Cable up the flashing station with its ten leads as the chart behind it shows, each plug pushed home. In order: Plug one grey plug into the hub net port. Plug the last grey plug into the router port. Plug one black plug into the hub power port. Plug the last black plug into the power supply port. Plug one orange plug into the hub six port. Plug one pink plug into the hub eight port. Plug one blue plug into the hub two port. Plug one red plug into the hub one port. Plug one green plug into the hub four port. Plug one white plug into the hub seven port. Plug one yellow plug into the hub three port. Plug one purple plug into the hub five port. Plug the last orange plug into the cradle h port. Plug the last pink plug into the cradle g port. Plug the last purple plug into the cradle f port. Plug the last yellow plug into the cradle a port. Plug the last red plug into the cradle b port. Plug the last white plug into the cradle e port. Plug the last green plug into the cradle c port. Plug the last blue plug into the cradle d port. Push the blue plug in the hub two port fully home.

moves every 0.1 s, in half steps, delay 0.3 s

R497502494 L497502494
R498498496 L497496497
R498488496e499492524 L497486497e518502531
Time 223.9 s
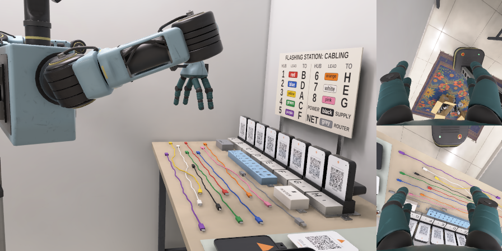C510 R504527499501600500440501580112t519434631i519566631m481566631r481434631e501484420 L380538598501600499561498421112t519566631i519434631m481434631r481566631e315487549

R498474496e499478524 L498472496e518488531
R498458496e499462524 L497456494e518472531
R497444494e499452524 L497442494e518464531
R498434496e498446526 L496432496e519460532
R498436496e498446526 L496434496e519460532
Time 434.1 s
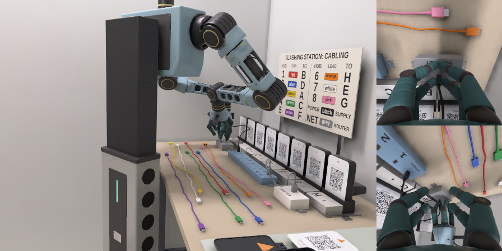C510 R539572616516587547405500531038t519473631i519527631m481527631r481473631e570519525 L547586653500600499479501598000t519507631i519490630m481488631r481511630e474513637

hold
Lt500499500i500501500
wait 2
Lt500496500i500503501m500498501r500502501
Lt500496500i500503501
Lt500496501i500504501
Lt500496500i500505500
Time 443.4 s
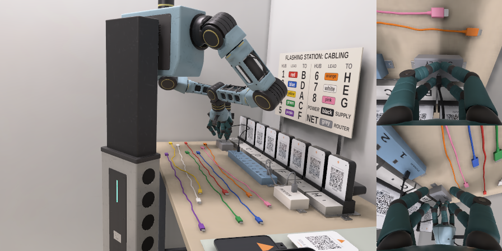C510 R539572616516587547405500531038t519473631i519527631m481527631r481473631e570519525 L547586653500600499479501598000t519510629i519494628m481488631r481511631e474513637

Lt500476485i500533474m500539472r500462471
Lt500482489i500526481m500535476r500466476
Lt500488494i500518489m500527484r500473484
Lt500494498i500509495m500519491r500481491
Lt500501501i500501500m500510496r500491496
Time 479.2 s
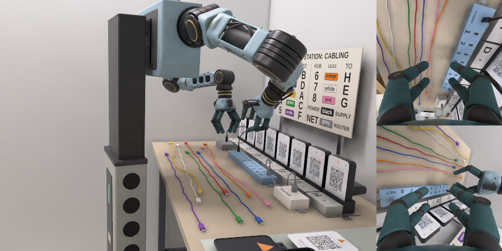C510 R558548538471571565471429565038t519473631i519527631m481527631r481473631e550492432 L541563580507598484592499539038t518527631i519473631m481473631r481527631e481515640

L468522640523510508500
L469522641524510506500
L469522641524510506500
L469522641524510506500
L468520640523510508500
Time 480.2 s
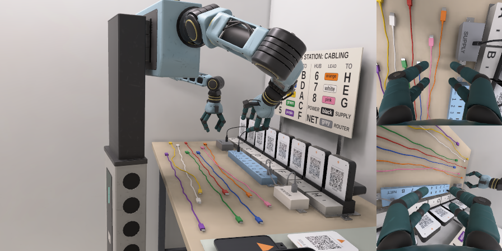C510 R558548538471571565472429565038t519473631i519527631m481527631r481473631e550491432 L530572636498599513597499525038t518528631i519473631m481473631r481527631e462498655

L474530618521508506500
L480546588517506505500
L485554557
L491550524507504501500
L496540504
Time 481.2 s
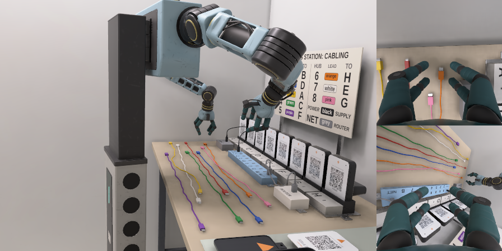C510 R558548538471571564471429565038t519473631i519527631m481527631r481473631e550491432 L523584671494594534599501517038t518528631i519473631m481473631r481527631e458496656

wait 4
R500500497
hold
hold
hold
L499506501t500495500i500506500m500505500r500494500
L500512503t500489500i500512500m500511500r500488500
L500524506t500489500i500511500m500511500r500489500
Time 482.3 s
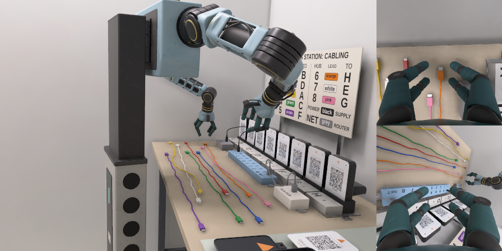C510 R558548538471571565471429565038t519473631i519527631m481527631r481473631e550491432 L523585671494594534599500517038t518528631i519473631m481473631r481527631e459496655

L503530508t500494499i500511497m500511497r500489497
L502536510t500497500i500503500m500503500r500497500
L502536510t500493498i500512495m500511496r500488496
L500532506t500485494i500523489m500522490r500478490
L500526503t500498499i500504499m500503499r500497499
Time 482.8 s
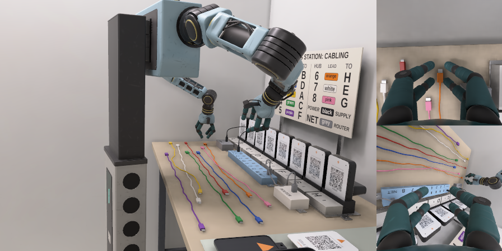C510 R558548538471571564471429565038t519473631i519527631m481527631r481473631e550491432 L523588672494594534599500517015t518517630i519485630m481484630r481515630e460498655

L500520500t500505503i500491504m500492504r500509504
L499514499i500488505r500510504
Lt500504502
Lm500497501
hold
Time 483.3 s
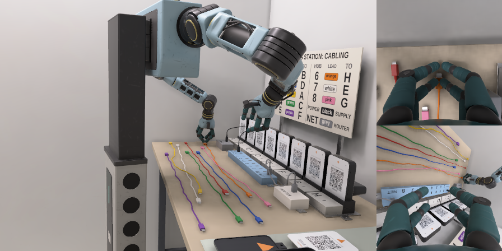C510 R558548538471571564471429565038t519473631i519527631m481527631r481473631e550491432 L524595673494594534599500517006t518513630i519491629m481489629r481511629e462501653

hold
Lm500507500r500491499
Lm500516494r500484494
hold
Lm500515493r500485493
Lm500511495r500485492
hold
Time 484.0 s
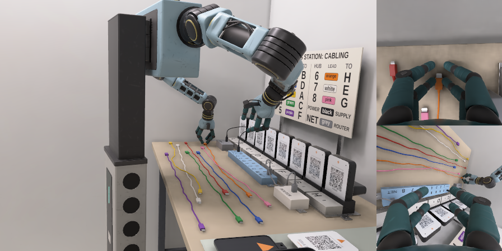C510 R558548538471571565471429565038t519473631i519527631m481527631r481473631e550491432 L524595673494594534599500517014t518516631i519485631m481487631r481512631e462502653

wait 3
Rt500497500i500503500m500503500r500497500 L497496500
L499488499
L498474496499500499500
L501456490
L502438477497498497500
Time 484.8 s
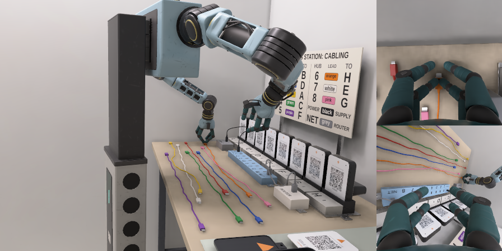C510 R558548538471571565471429565039t519472631i519527631m481528631r481472631e550491432 L524595673494594534599500517014t518516631i519485631m481491629r481507629e462502653

L507422460494498497500
L510412446491498497500
L512406435489498498500
L514412423486496498500
L517424412483494498500
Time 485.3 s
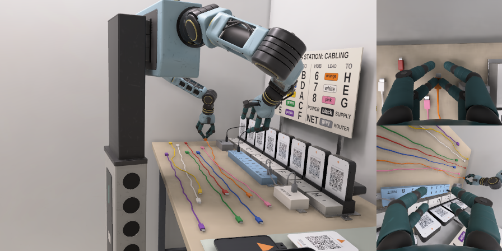C510 R558548538471571564471429565044t519470631i519530631m481530631r481470631e550491432 L524586670495594532598499517014t518516631i519485631m481490630r481506628e459497655

L521446396477492495500
L523468379473492494500
L527482369470490491500
L527488363470490491500
L527490363467490491500
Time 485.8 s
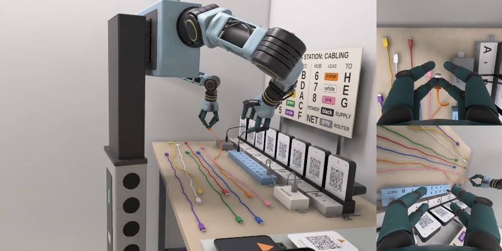C510 R558548538471571565471429565044t519470631i519530631m481530631r481470631e550491432 L527570654497597523598498520015t518516631i519485631m481490630r481506628e458493657

L527490363467490491500
L527490363467490491500
L527490360467490491500
L525492362467490488500
R496500502 L527492363467490488500
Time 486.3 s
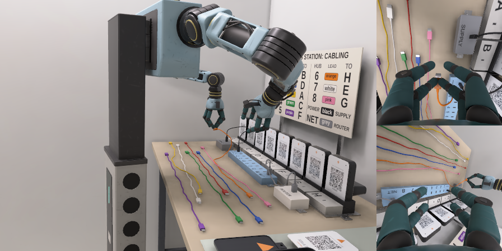C510 R558548538471571565471429565044t519470631i519530631m481530631r481470631e550491432 L533567627502600503596497527014t518516631i519485631m481490630r481506628e462498655

R488500513 L527492363467492488500
R478500529 L527490363469492490500
R466504551501500499500 L525490365469492490500
R458506568 L525492370469490490500
R463512569 L520494390473492491500
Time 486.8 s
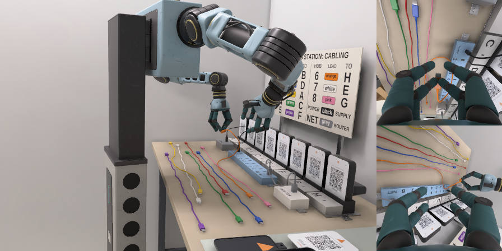C510 R558548538471571565471429565044t519470631i519530631m481530631r481470631e550491432 L539566599509598482594497534014t518516631i519485631m481490630r481506628e468507650

R475516559 L516494416479494494500
R486516542 L507496449
R494514527
hold
R497504506 L499500499499500499500
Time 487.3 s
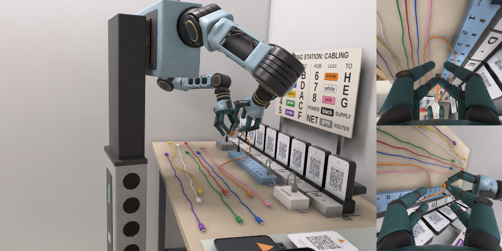C510 R552550550471571565471429564044t519470631i519530631m481530631r481470631e552501440 L544564575516592464592499540014t518516631i519485631m481490630r481506628e475515642

hold
hold
hold
hold
R494506503501498499500t500505500i500495500m500495500r500505500
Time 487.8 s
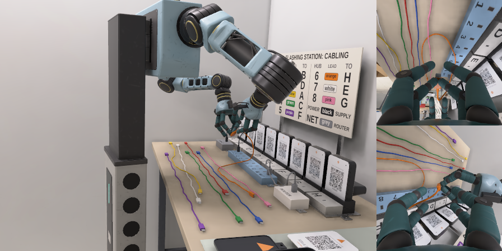C510 R551552553471571565471429564044t519470631i519530631m481530631r481470631e553505443 L544564572517591461592500540014t518516631i519485631m481490630r481506628e475516641

R489514509506498497500
R482528519510496495500t500505500m500495500
R477538525515496492500t500505500i500495500m500495500r500505500
R473542529515494492500t500505500i500495500m500495500r500505500
R471540525514496494500t500505500m500495500r500505500
R471530519510496495500t500505500i500496500m500495500r500505500
R472522509t500505500i500496500m500495500r500505500
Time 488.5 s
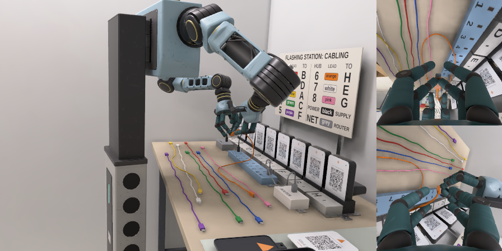C510 R549555556472568567468427561033t519476631i519525631m481525631r481475631e552507444 L544564572517591461592500540014t518516631i519485631m481490630r481506628e475516641

R477514504503500497500t500505500i500496500m500495500r500505500
R483508501t500505500i500496500m500495500r500505500
R487506499t500505500i500496500m500495500r500505500
Rt500505500i500496500m500495500r500505500
Rt500505500i500496500m500495500r500505500
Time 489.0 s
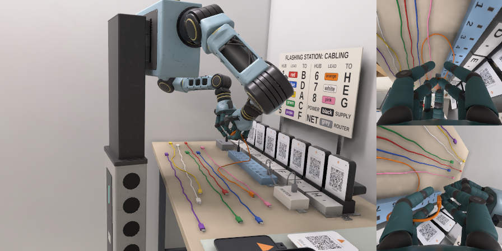C510 R544561559472564571465424555019t519483631i519519631m481518631r481482631e549512446 L544564572517591461592500540014t518516631i519485631m481490630r481506628e475516641

Rt500505500i500496500m500495500r500505500 L499498499
Rt500505500i500496500m500495500r500505500
Rt500505500i500501500m500499500r500499500
Rt500505500r500499500
Rt500505500i500502500
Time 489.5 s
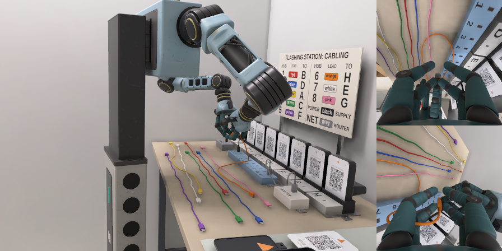C510 R543562559473564571465424555006t519491631i519513631m481512631r481489631e548512446 L544564572517591461592500540014t518516631i519485631m481490630r481505628e475516641

Rt500503499i500495499m500493498r500506498
Rt500510494i500481492m500479491r500520491
Rt500519487i500468481m500466479r500533480
Rt500524482i500462472m500459469r500540470
Rm500460469
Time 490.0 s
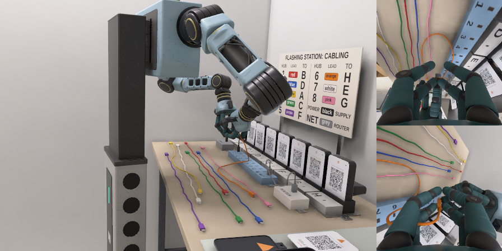C510 R543562559473564571465424555000t519498631i519513631m481512632r481488631e548512446 L544564572517591461592500540014t518516631i519485631m481489631r481505628e475516641

Rr500539470
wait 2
Lm500507497r500494497
Lm500501500r500501500
Lt500502500i500498500m500498500r500502500
Lt500505500i500495500m500495500r500505500
Lt500511500i500489500m500485500r500515502
Lt500510500i500489500m500481500r500518503
Li500492500m500486500r500516502
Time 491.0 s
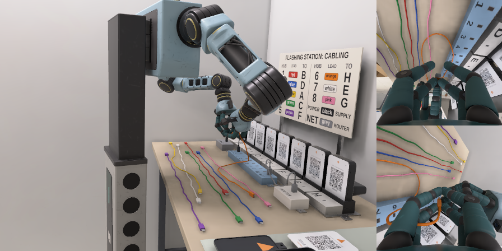C510 R543562559473564571465424555000t519500629i519509630m481509631r481491631e548512446 L544564572517591461592500540015t518516631i519484631m481489631r481505628e475516641

Lm500494500r500510501
Lr500506501
hold
L497498503
L493494507
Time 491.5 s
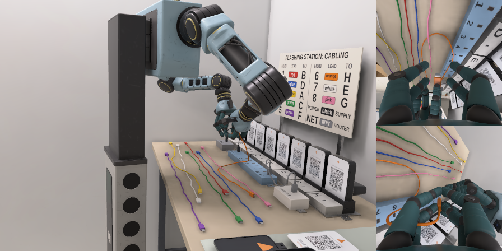C510 R543562559473565571465424555000t519500629i519509630m481509631r481491631e548512446 L544564572517591461592500540038t518527631i519473631m481472631r481524630e475516641

L491486516r500501500
L485478525
R500498500497500500500 L485478530500496500500
R504498498491502497500 L487484534499492499500
R510498495481506496500 L494502538496484499500
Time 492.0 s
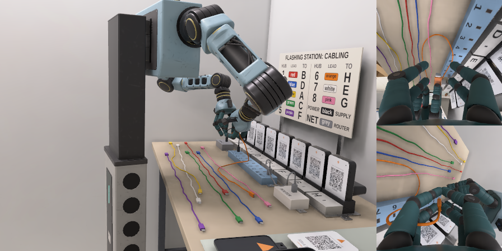C510 R543562559473564571465424555000t519500629i519509630m481509631r481491631e548512446 L544563573518591461592499540039t518527631i519473631m481472631r481527631e474516642

R515498492469510493500 L503528538493476496500
R521498489462512491500 L510548539493468496500
R527498489456514489500 L513560539491462495500
R529500489456514489500 L513560536491462495500
R529500489454514487500 L508550529493468496500
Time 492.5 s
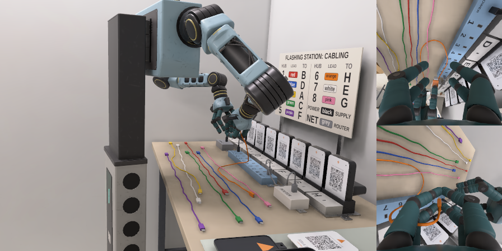C510 R545562558476572565465431564000t519500629i519509630m481509631r481491631e550512447 L543563580522589461587500549039t518527631i519473631m481472631r481527631e469512646

R529498489454516487500 L505534521496478496500
R528498488453516489500
R528498488453516489500
R527500489453514489500
R529502489454514487500
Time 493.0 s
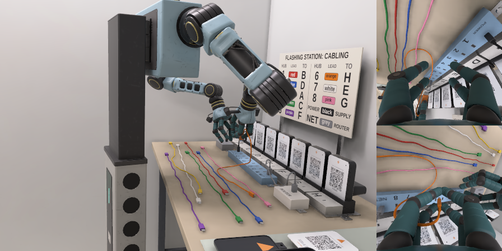C510 R551563556487590541468457585000t519500629i519509630m481509631r481491631e554514456 L545573587533587462575501566039t518527631i519472631m481472631r481528631e462513645

R528504491454514487500
R527520492460512490500
R525546494469510493500
R524570495480506495500
R524582498
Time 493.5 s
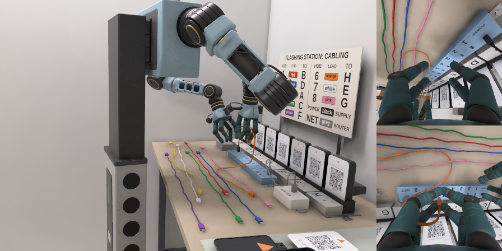C510 R557564553497599512476488596000t519500629i519509630m481509631r481491631e560515469 L546573587534587463574500567039t518527631i519472631m481472631r481528631e461513645

R524576501
R523560502
R519542504
R511524502
R506514503
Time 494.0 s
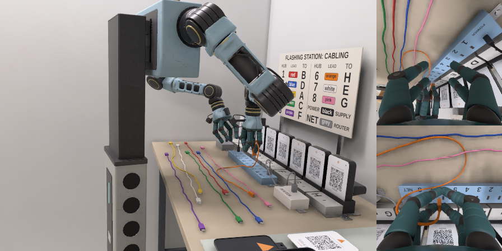C510 R563577553500600500479500598000t519500629i519509630m481509631r481491631e559517476 L546573587534587463574500567039t518527631i519472631m481472631r481528631e461513645

hold
hold
R500500497
hold
hold
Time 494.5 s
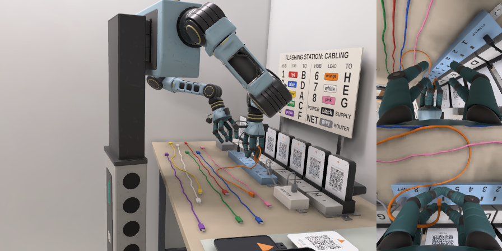C510 R565582553500600500479500598000t519500629i519509630m481509631r481491631e559518477 L546573587534587463574500567039t518527631i519472631m481472631r481528631e461513645

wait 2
R500500500
R500502503
R502502507
R503504508501502501500
R505504510
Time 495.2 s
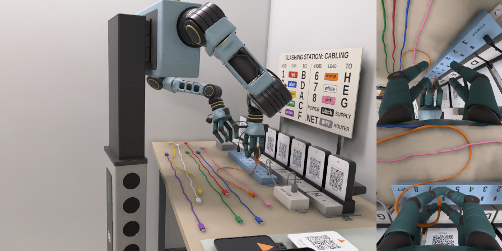C510 R565582553500600500479500598000t519500629i519509630m481509631r481491631e559518477 L546573587534587463574500567039t518527631i519472631m481472631r481528631e461513645

R505504510
R505504510501502501500
R503506508
R503510506
R500512503
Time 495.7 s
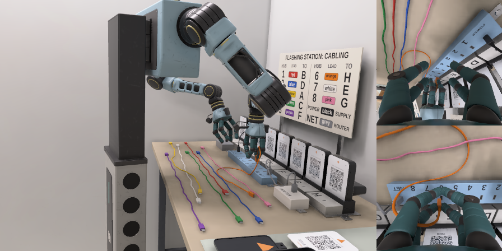C510 R566583555499600501480499598000t519500629i519509630m481509631r481491631e559519479 L546573587534587463574500567039t518527631i519472631m481472631r481528631e461513645

R500512500
R499512499
R499514499
R499514499
R499516499
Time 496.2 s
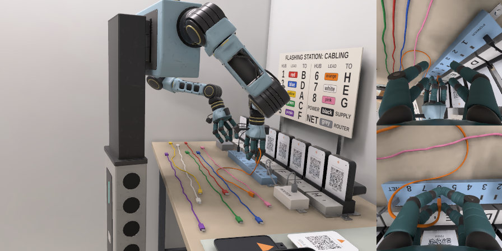C510 R567585556499600501480499598000t519500629i519509630m481509631r481491631e558519481 L546573587534587463574500567039t518527631i519472631m481472631r481528631e461513645

R500518497
R500520497
R498520496
R498522496
hold
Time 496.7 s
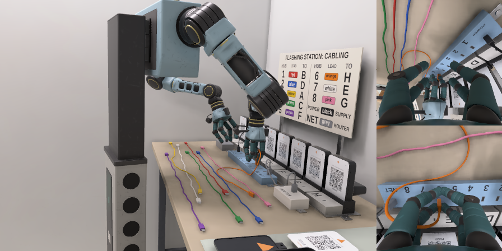C510 R567587557499600501480498598000t519500629i519509630m481509631r481491631e558520481 L545573587534586463574500567039t518527631i519472631m481472631r481528631e461513645

R500516497
R500516497500500503500
L501500499
hold
hold
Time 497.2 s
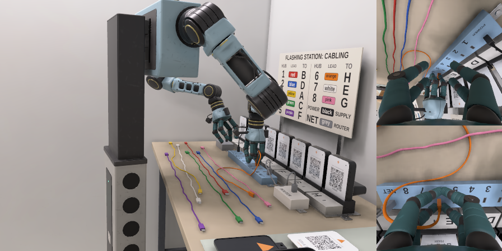C510 R567588557500600502480498598000t519500629i519509630m481509631r481491631e557520481 L545573587534586463574500567039t518527631i519472631m481472631r481528631e462513645

R500508497t500519487i500467477m500464474r500535475 L496482504
R499500499t500501496i500485491m500483489r500516490 L492464512
Rt500481501i500509500m500509499r500491499 L481444529503502503500
R499500499t500479502i500519501m500518500r500482500 L472440548510506507500
Rt500478503i500520503m500521501r500480501 L463456572517514511500
Rm500515501r500485501 L458480592527520515500
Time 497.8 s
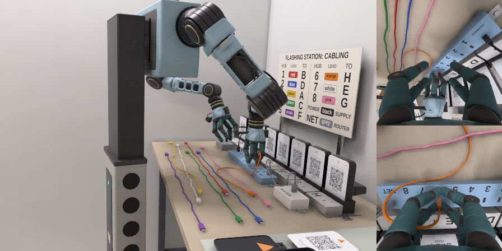C510 R567588557499600502480498598000t519499629i519509630m481509631r481491631e557520481 L545571588534586463574500567039t518527631i519472631m481472631r481528631e461512646

Rm500506501r500494501 L455500606532524519500
Rm500501500 L456510615536526520500
Rm500499500r500501500 L456516617536526520500
Rr500501500 L453520618537528521500
R500494497 L452524619537526521500
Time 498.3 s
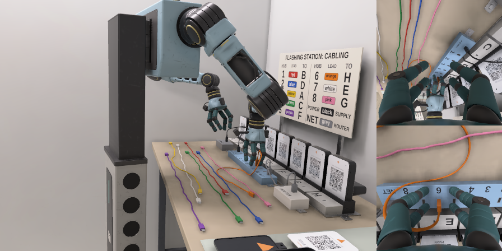C510 R567588557498600501480498598037t519473631i519527631m481528631r481472631e558520481 L538564602525593471580497560039t518527631i519472631m481472631r481528631e457502653

R499488499 L447528621537526521500
R499472499 L447532621536526520500
R497458497 L446536619535526521500
R493438496 L450546612533524520500
R490420496 L455556598530520517500
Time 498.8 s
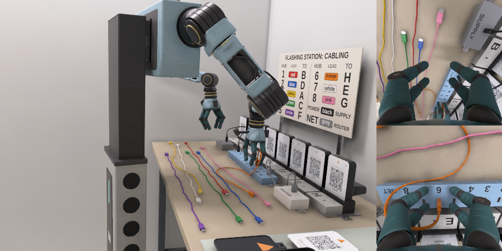C510 R567588557498600501480498598039t519473631i519527631m481528631r481472631e558520481 L529568626508599492590496544039t518527631i519472631m481472631r481528631e454495656

R483402495 L465560569524516512500
R478394491501500501500e524474489 L476558540517512508500
R475398485509498503500 L489548515
R478414477516494507500 L496536499
R485436469526492510500 L500522494
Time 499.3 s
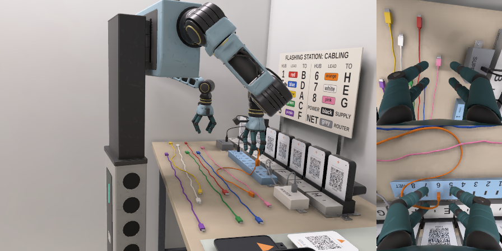C510 R565575557499600502480498598039t519473631i519527631m481528631r481472631e560517479 L520578648497599513596500529039t518527631i519472631m481472631r481528631e453493656

R489456462534490513500 L501512493
R492466459540488516500
R493472458543488516500
R493474458543488516500
R493474458543488516500
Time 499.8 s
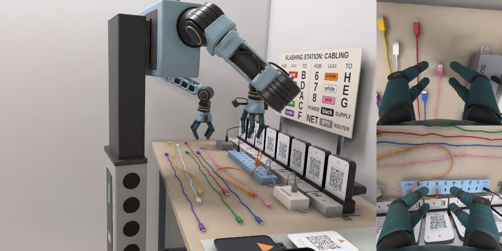C510 R562559553495599514477485596039t519473631i519528631m481528631r481472631e562513469 L519585650495598517597500526039t518527631i519472631m481472631r481528631e454497655

R493474458543488516500
R494474459544488514500
R494474459544488514500
R494476462543488513500
R496480466536490512500
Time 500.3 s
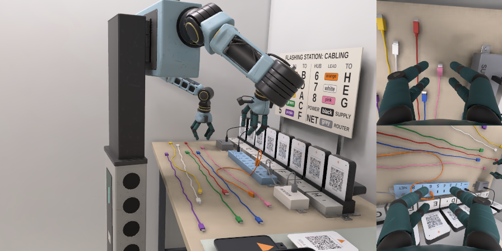C510 R560553546482589541473455585039t519473631i519528631m481528631r481472631e556507448 L519585650495598517597500526039t518527631i519472631m481472631r481528631e454497655

R496484475527494509500
R498490484517496505500
hold
hold
R499500499501500501500
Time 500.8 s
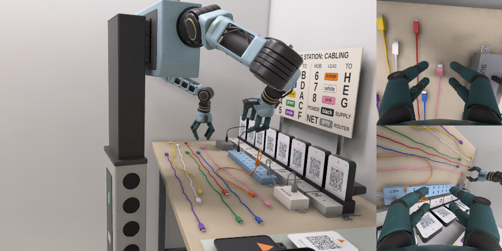C510 R559548539472574562472432568039t519473631i519528631m481528631r481472631e549496434 L519585650495598517597500526039t518527631i519472631m481472631r481528631e454497655

hold
hold
hold
L497504500t500488500i500512500m500511500r500488500
L497508503500502500500m500512500
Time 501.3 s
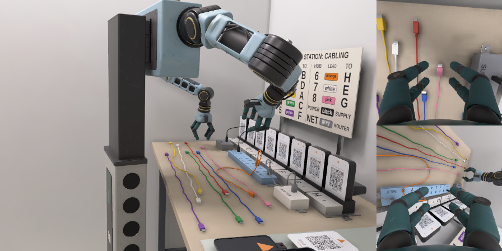C510 R559547538470571564472429565039t519473631i519528631m481528631r481472631e548495432 L519585650495598517597500526039t518527631i519472631m481472631r481528631e454497655

L497518509t500495500i500505500m500505500r500495500
L498524511500504500500t500492497i500513496m500513496r500487496
L498528514500506500500t500498500i500503500m500503500r500497500
L499530513500506500500t500492498i500512496m500511497r500488496
L499528510t500488496i500518492m500517493r500482492
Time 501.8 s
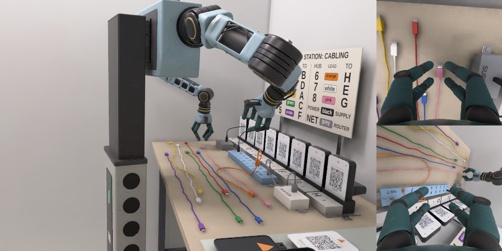C510 R559547538470571564472429565039t519473631i519528631m481528631r481472631e548495432 L519587651495598517597500525020t518518631i519482631m481481631r481518631e454497654

L497524506t500502501i500497501m500498501r500503501
L497522503m500493503
L497518500
L499516499
L499512499
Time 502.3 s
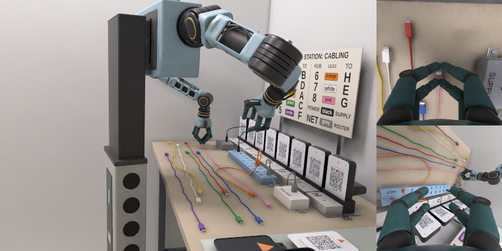C510 R559547538470571564472429565039t519473631i519528631m481528631r481472631e548495432 L519593653496598517597500522002t518511629i519493628m481491628r481508628e455500653

hold
hold
hold
hold
Lm500516493r500484493
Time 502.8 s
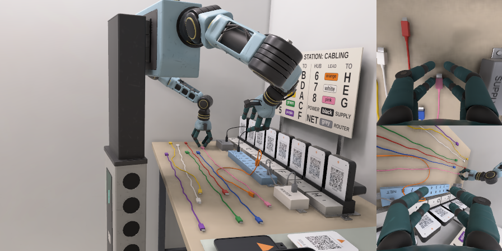C510 R559548538470571564472429565039t519473631i519528631m481528631r481472631e548495432 L519596653496598517597500522014t518516631i519485631m481485631r481515631e456502653

hold
Lm500515493r500485493
Lm500515492r500485492
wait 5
Rt500497500i500503500m500503500r500497500 L499494499
L499484499
Ri500502500r500498500 L500468494
Rm500501500 L502454489499500499500
L508434474494500497500
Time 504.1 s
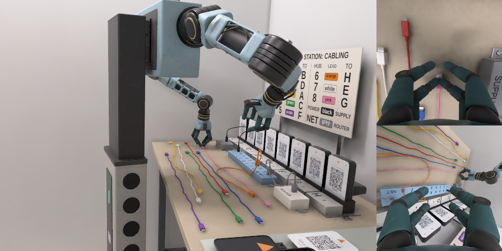C510 R559548538470571564472429565040t519472631i519528631m481528631r481472631e548495432 L519596653496598517597500522014t518516631i519485631m481492628r481508628e456501653

L511418459491498497500
L518406443489498498500
L520404431487498496500
L526414417483496495500
L529430404476494494500
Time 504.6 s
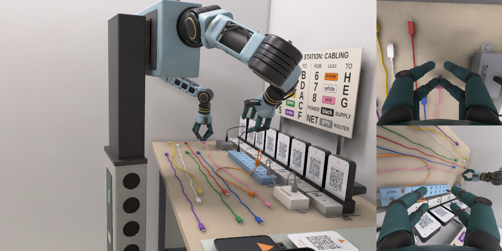C510 R559548538470571564472429565044t519470631i519530631m481530631r481470631e548495432 L520586650497599515597500523015t518516631i519485631m481492628r481508628e454497655

L534452387470492491500
L538470374464492488500
L542482364460490487500
L542486361458490486500
L542488361458490486500
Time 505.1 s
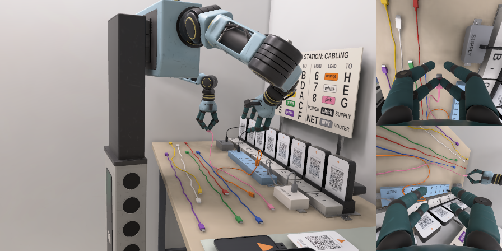C510 R559548538470570564472429565044t519470631i519530631m481530631r481470631e548495432 L525570633501600503597499526015t518516631i519485631m481492628r481508628e455495656

R496500502 L542490361458490486500
R488500513 L542490361460490487500
R477502528 L543490360458490486500
R463506548500500497500 L543490360458490486500
R455508565 L541490366461490486500
